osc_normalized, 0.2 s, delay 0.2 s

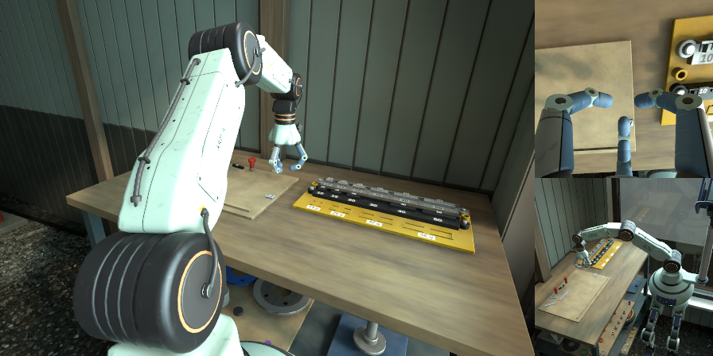R 99 -621 62, 0 0 -100, -81 59 1, 33, tips 0 -25 133, 21 12 132, -21 12 132. Base. Camera -267 171 414, 43 -81 -40, -88 -47 0

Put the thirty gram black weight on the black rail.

[-0.001, 0.000, 0.002, 0.000, 0.000, 0.000, 0.53, 0.000, 0.000, 0.000, 0.000, 0.000, 0.000, 0.000, 0.000, 0.000, 0.000, 0.000, 0.000]
